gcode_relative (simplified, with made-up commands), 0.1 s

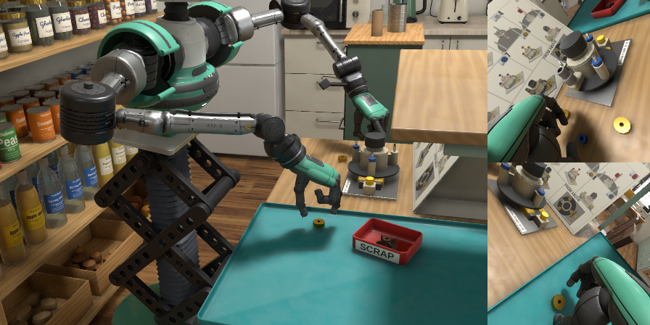R 490 -284 44, 1 -1 -100, 91 41 0, 30, tips 15 16 124, 15 77 126, 6 44 74, -10 40 66, -21 39 59. L 536 134 40, 1 0 -100, -81 59 -1, 16, tips 17 -25 107, 17 -69 107, 6 -44 74, -10 -40 66, -21 -39 60. Base. Camera 685 -1207 558, -33 86 -39, 94 34 -5

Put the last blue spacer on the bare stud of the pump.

T1 G91 G1 X0.0 Y0.0 Z0.0 A0.0 B0.0 C0.0 S29.5
T2 G91 G1 X0.0 Y0.0 Z-7.1 A-0.1 B0.2 C0.0 S16.2
